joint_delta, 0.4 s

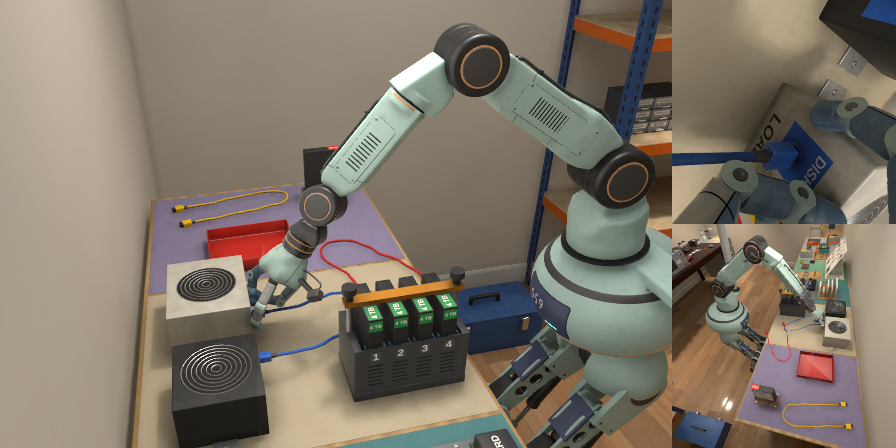R joints 3 38 93 34 8 -35, 652 -13 56, 55 4 -84, 84 -1 55, 51, tips 0 28 103, 38 6 143, -34 3 140. Torso joints 239. Base. Camera 689 898 757, -18 -85 -49, -98 22 -2

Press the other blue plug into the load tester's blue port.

R502503487463516529485t500500500i491496499m515496500 B500500500
